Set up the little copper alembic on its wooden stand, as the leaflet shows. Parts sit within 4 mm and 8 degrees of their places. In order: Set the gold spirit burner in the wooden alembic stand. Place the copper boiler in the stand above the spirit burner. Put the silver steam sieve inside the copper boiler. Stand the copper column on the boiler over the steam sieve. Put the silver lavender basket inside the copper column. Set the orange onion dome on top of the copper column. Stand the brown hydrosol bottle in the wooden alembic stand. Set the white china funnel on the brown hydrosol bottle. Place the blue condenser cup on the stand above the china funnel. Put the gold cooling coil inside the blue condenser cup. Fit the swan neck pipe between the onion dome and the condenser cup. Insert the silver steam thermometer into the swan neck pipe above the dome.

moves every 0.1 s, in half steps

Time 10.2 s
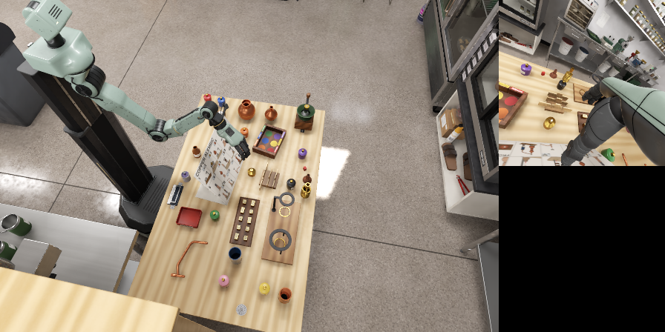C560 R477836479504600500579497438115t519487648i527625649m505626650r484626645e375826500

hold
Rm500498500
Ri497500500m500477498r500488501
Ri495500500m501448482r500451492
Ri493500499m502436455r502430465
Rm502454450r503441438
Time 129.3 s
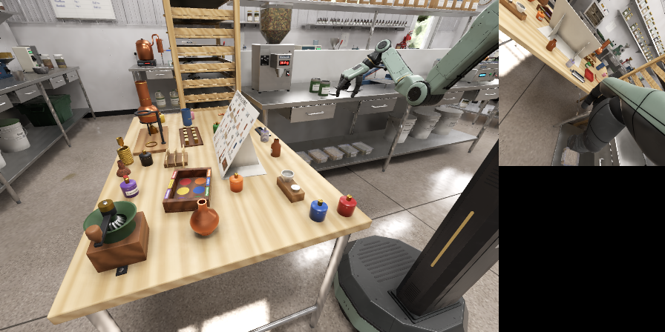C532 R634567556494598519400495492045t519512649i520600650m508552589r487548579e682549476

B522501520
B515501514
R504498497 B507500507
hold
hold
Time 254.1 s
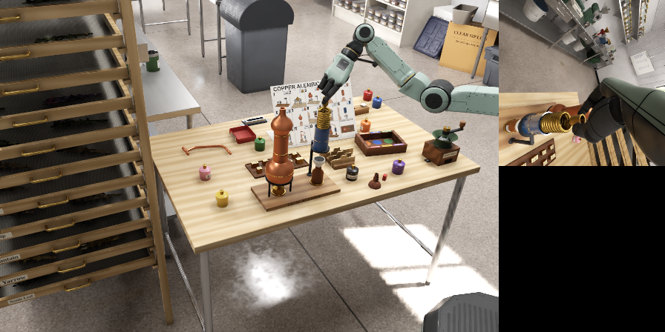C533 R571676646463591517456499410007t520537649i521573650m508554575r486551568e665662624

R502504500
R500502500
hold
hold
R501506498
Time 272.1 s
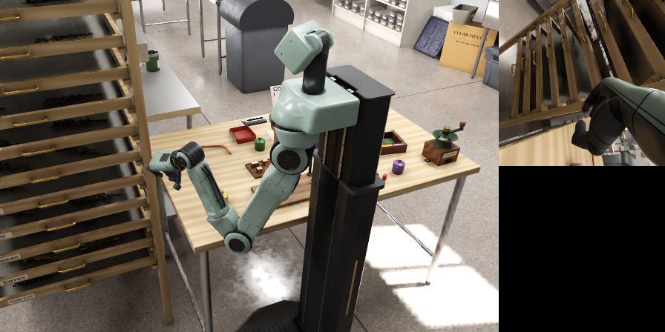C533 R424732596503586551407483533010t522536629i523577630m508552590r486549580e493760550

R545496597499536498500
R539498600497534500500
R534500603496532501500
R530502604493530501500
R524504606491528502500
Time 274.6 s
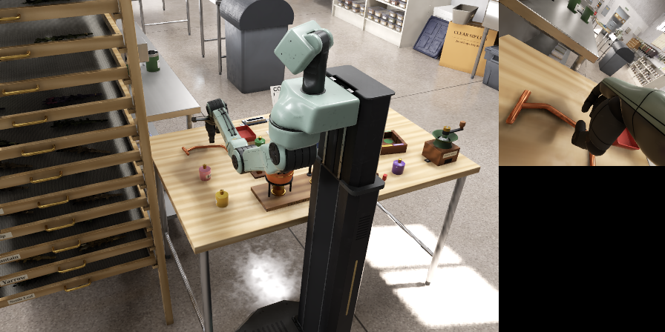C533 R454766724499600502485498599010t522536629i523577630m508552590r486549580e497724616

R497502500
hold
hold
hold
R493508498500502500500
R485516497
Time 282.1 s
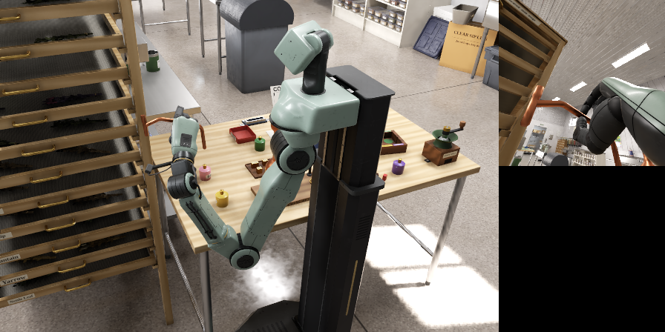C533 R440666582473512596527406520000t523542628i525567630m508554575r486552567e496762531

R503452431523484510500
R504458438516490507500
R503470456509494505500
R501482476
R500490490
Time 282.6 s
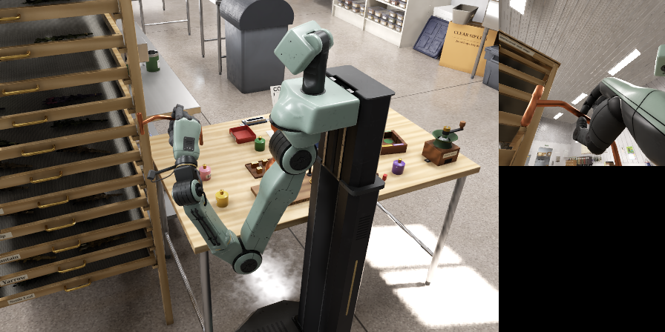C533 R441656569465499593532406511000t523542628i525567630m508554575r486552567e496762527

R500496497
hold
hold
hold
B497500500
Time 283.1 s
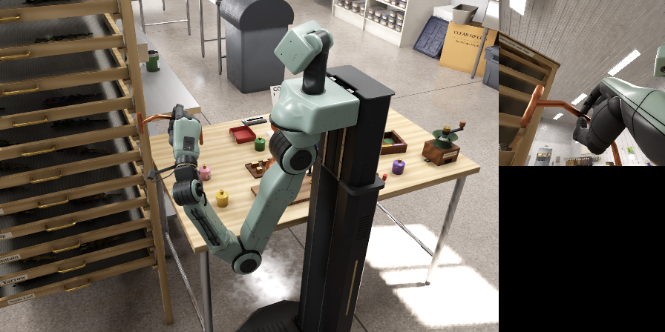C533 R441656568465498593532406510000t523542628i525567630m508554575r486552567e496762526

B491500500
B483500501
B476500501
B469500501
B462500502
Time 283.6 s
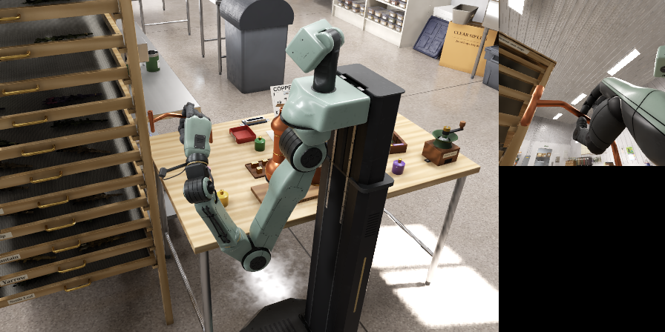C533 R450656572464498593532406510000t523542628i525567630m508554575r486552567e505761530

B456500502
B451500502
B447500503
B444500503
B441500503
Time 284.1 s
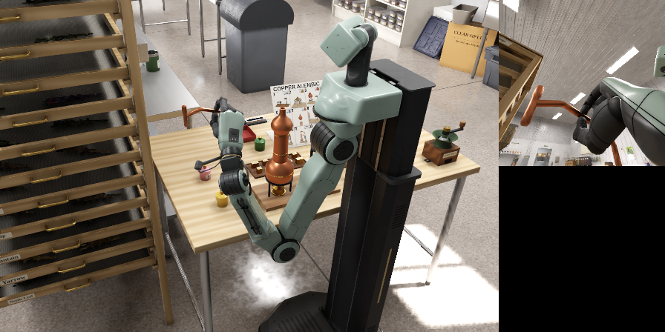C533 R476656582464498593532406511000t523542628i525567630m508554575r486552567e531762541

B439500503
B437500503
B438500503
B439500503
B441500503
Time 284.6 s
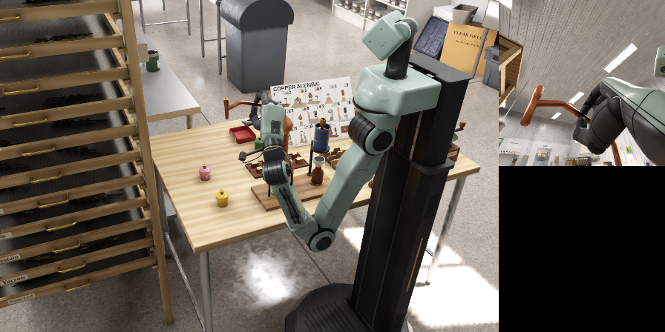C533 R507656595463498593532406511000t523542628i525567630m508554575r486552567e562762554

B443500503
B447500503
B452500502
B457500502
B463500502
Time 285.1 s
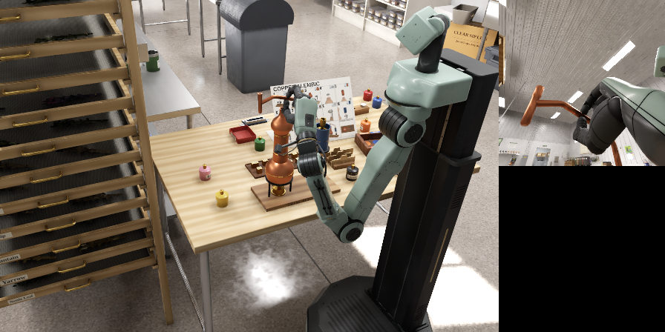C533 R533656606462498592531406511000t523542628i525567630m508554575r486552567e588762566

B469500501
B476500501
B483500501
B491500500
B496500497
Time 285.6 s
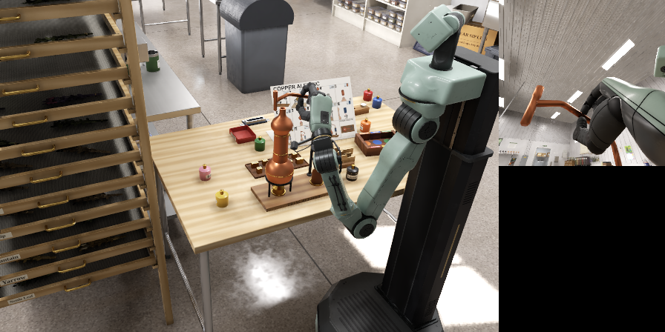C533 R543655610461498592531406512000t523542628i525567630m508554575r486552567e599762570

B492500489
B482500478
R506498505 B472501466
B464501456
R505498503500500500500 B457502450
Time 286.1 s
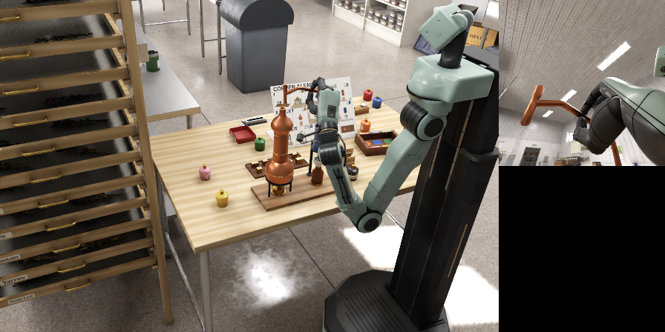C533 R556656626471498596532406508000t523542628i525567630m508554575r486552567e608762580

B452502444
R501498501 B450502441
B450503441
B451503441
R500500497 B455502448
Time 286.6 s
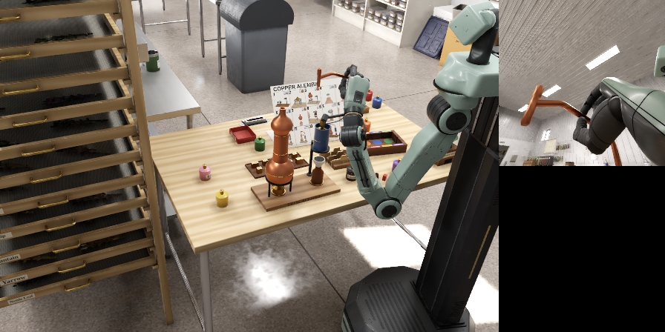C533 R592656656493498600533406501000t523542628i525567630m508554575r486552567e632762599

B461502456
B468501462
B477501473
B487501485
R493502496
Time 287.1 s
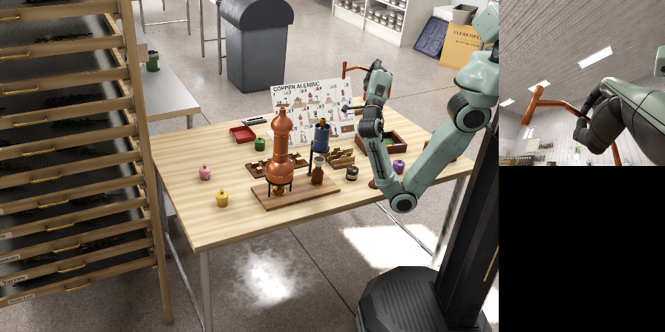C533 R615655668505498600533406497000t523542627i525567630m508554575r486552567e648762607

hold
hold
hold
hold
hold
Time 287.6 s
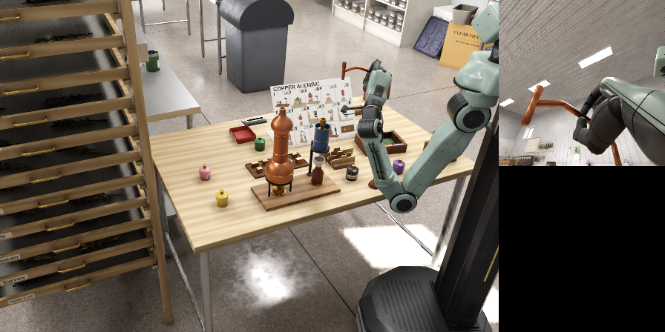C533 R614656667505498600533406497000t523542628i525567630m508554575r486552567e648762607

hold
B500500500
E513499
E539497
E574494
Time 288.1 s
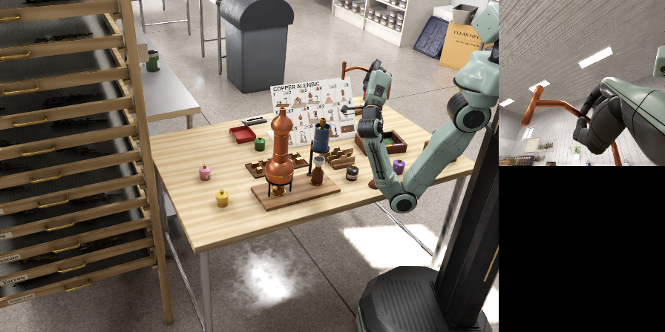C533 R614656667505498600533406497000t523542627i525567630m508554575r486552567e648762607

E604492
E624490
E629490
E617491
E591493
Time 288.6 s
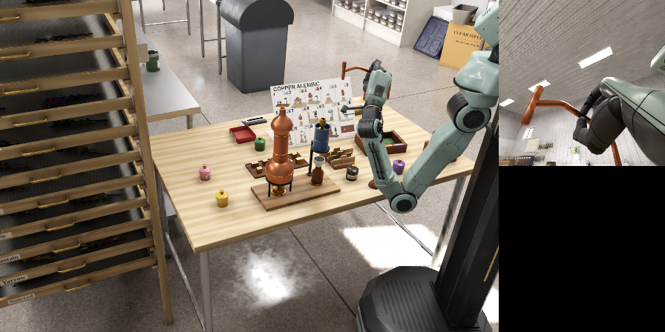C533 R614656667505498600533406497000t523542627i525567630m508554575r486552567e648762607

E556496
hold
hold
hold
hold
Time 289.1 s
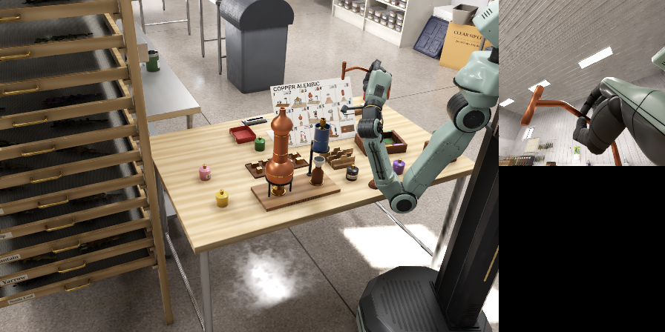C533 R614656667505498600533406497000t523542627i525567630m508554575r486552567e648762607

hold
Rt501510496i502491495
R500498500
R493488497
R485480495500498500500
R463484490498496500500
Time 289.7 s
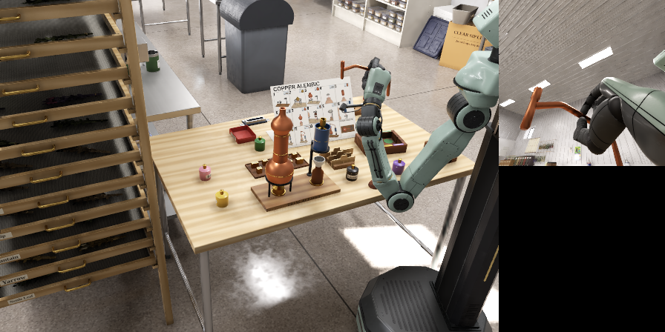C533 R612653667505499600533406497000t522542628i525567630m508554575r486552567e645760607

R443496482496492501500
R424508474496488501500
R415514468496482501500
R412512462494478501500
R413510458492476502500
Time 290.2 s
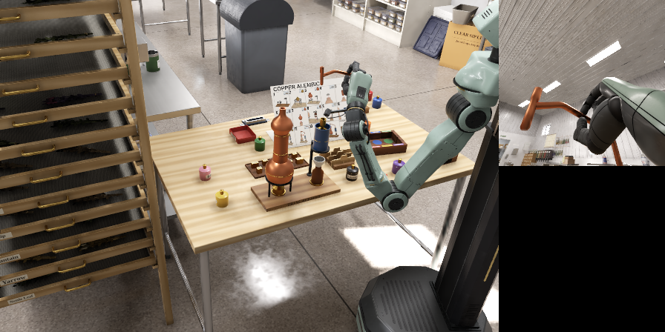C533 R589656658490503599534406507000t522542628i525567630m508554575r486552567e637756602

R413510458494474499500
R413512460494476499500
R414514462494476499500
R416514461494476499500
R418512463494478499500
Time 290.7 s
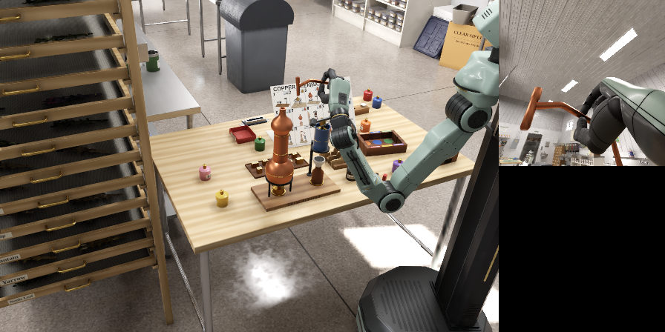C533 R564660647468509594531407519000t522542628i525567630m508554575r486552567e630752596

R423510466494478499500
R441516472496482499500
R463524482498488498500
R484522491498494500500
R495516497
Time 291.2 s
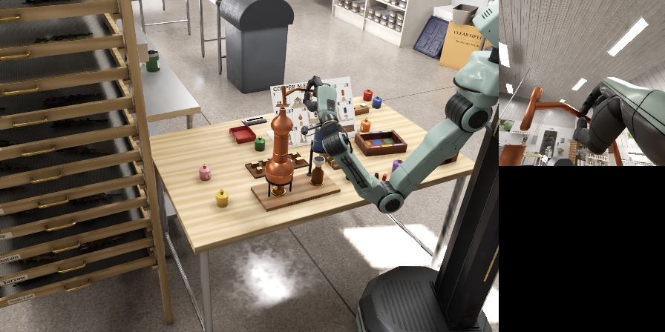C533 R552665641458512590528408525000t522542628i525567630m508554575r486552567e628751594

hold
hold
hold
hold
hold
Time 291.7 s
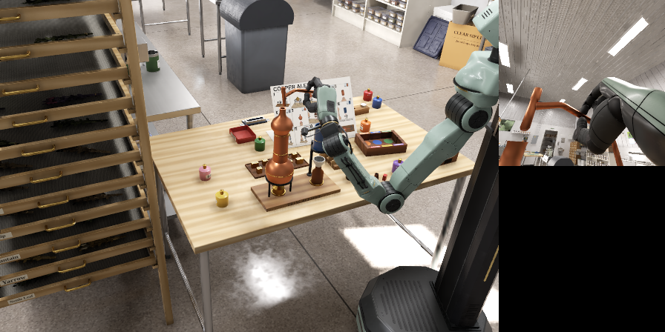C533 R552665641458512590528407525000t522542628i525567630m508554575r486552567e629751594

R500500500502500502500
R500500500503502503500
R500500502505502505500
R500500502508502507500
R500502502508504508500
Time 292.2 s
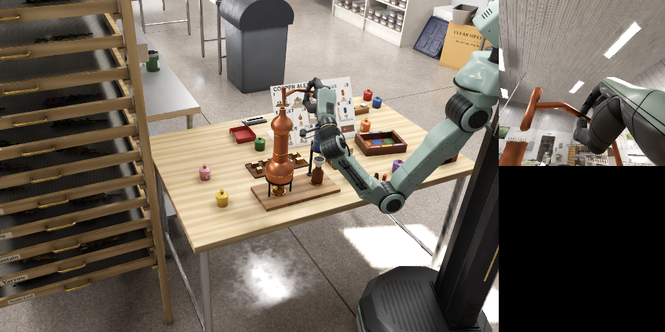C533 R552665641459506591533408520000t522542628i525567630m508554575r486552567e630752595

R500502500506504509500
R500502500506502507500
R500500502506502507500
R500500502505502505500
hold
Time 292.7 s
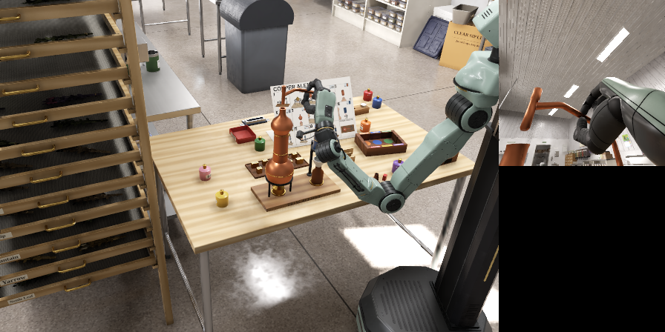C533 R552665642461498592539409515000t522542628i525567630m508554575r486552567e630752596

hold
R502498500
Rt503510495
hold
hold
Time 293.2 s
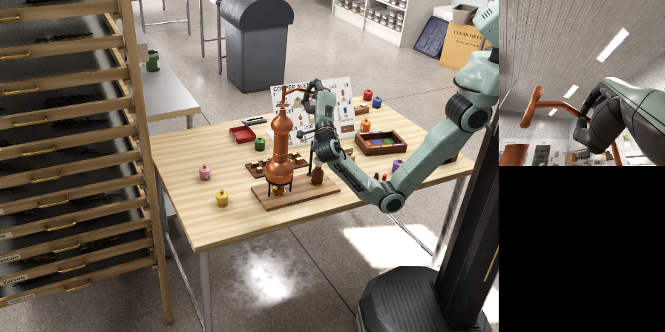C533 R552665642461498592539409515000t523542628i525567630m508554575r486552567e630752596

R500502500
R500506500
R502510498
R502512498500502500500
R500512500
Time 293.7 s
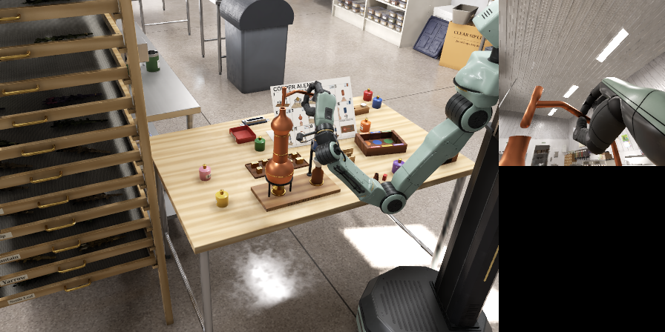C533 R552668641462498592539409514000t523542628i525567630m508554575r486552567e631753596

R500510500
R500510500502500502500
R502510500
R502512500
R500512498
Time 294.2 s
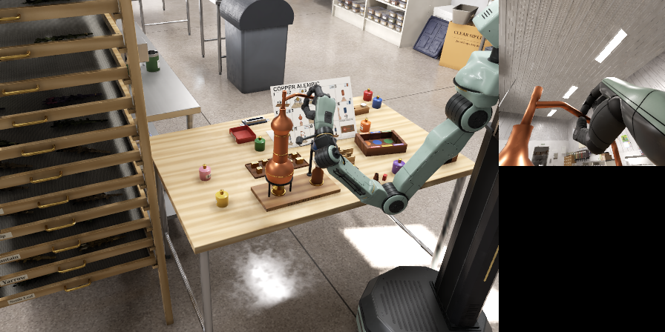C533 R553671641462497592540409513000t523542628i525567630m508554575r486552567e633754596

R500510498500502500500
R500510500
R500512500502500502500
R502512500502500502500
R502510500
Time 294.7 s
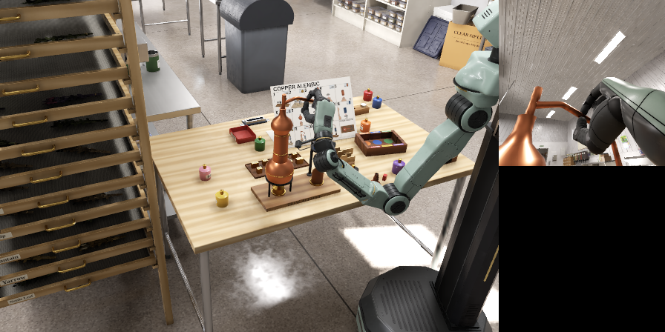C533 R553674641462495593540409512000t523542628i525567630m508554575r486552567e635755596

R500508500
hold
hold
hold
R500500500
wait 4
R500500500
hold
hold
Rt502507497i501493497
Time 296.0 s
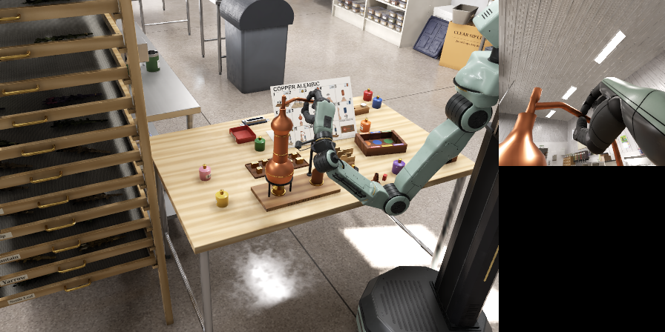C533 R553674641462495593540409512000t523542628i525567630m508554575r486552567e635755596

Rt500502499i500498499
Rt500499500i500501500
hold
Rt500499500
Ri500501500
Rt501497500i500503500
Rt501492501i499509499m500499505r500498504
Rt500492501i498509500m500498508r500497507
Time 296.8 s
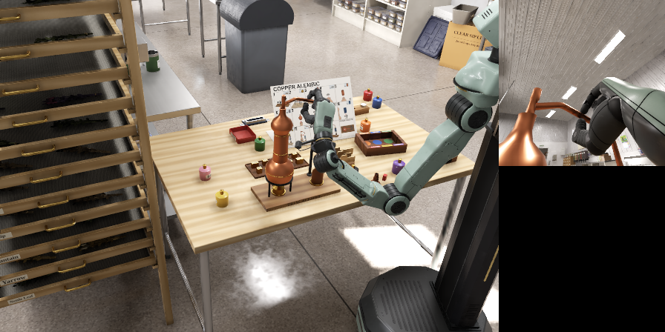C533 R553674641462495593540409512006t523537628i525573630m508553577r486551568e635755596

Rt499496500m500498509r500497508
Rm500500508r500499507
Rm500501506r500500505
R502500498
R504502489r500500502
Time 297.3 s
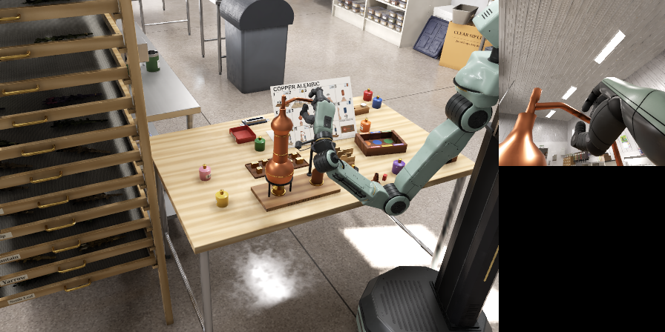C533 R553674641462495593540409512013t522534628i523579630m508552589r486548579e636756596

R508504480
R513504466
R516504460
R513502468
R508500482
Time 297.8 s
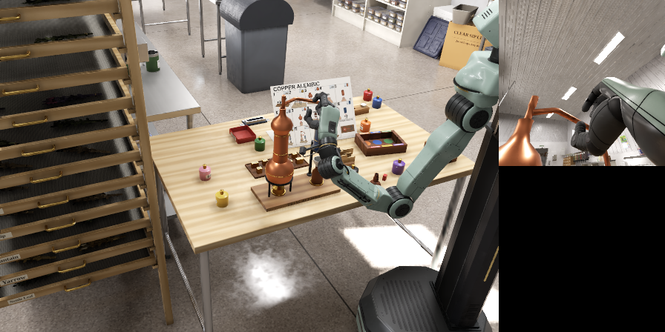C533 R556675633462495592540409512013t522534628i523579630m508552589r486548580e638756593

Rm500500501
hold
R500500500
hold
E496500
E478500
E448500
